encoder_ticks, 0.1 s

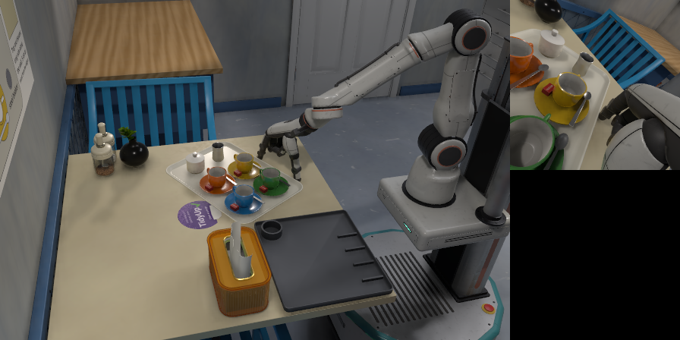R joints 10 -2 130 -61 39 79, 531 -163 769, 7 2 -100, 51 -86 2, 100, tips 20 -17 175, 21 148 176, 8 62 106, -14 57 94, -31 55 84. Torso joints 299. Base. Camera 951 1082 1655, -22 -79 -57, -97 25 3
2162,2020,3527,1359,2497,2944,100,20,-17,175,21,148,176,8,62,106,-14,57,94,-31,55,84,299,0,0,2048

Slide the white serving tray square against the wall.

2123,2063,3481,1347,2526,3014,100,23,-16,175,21,149,176,9,61,105,-14,57,94,-30,55,85,299,0,0,2048
